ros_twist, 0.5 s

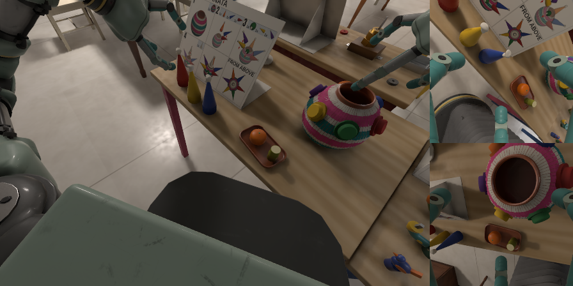R 542 -193 277, 39 18 -90, -83 -36 -43, 124, tips 0 -70 147, 60 35 146, -61 35 147. L 479 293 269, 56 -31 -77, 62 -45 64, 95, tips 0 57 147, 47 -27 147, -47 -27 147. Base. Head 20 56. Camera 92 25 511, 52 19 -83, 34 -94 0

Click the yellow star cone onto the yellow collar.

right_twist: {linear: {x: 0.055, y: -0.012, z: -0.004}, angular: {x: 0.23, y: 0.55, z: -1.67}}
right_gripper: {position: 0.124}
right_thumb: {thumb_x: 0.000, thumb_y: 0.000, thumb_z: 0.000}
right_index: {index_x: 0.000, index_y: 0.000, index_z: 0.000}
right_middle: {middle_x: 0.000, middle_y: 0.000, middle_z: 0.000}
left_twist: {linear: {x: 0.083, y: 0.055, z: -0.104}, angular: {x: -0.77, y: 0.58, z: 0.99}}
left_gripper: {position: 0.091}
left_thumb: {thumb_x: 0.000, thumb_y: -0.012, thumb_z: 0.000}
left_index: {index_x: -0.001, index_y: 0.000, index_z: -0.001}
left_middle: {middle_x: 0.001, middle_y: 0.000, middle_z: -0.001}
cmd_vel: {linear: {x: 0.000, y: 0.000}, angular: {z: 0.000}}
head: {pan: 0.00, tilt: 0.00}
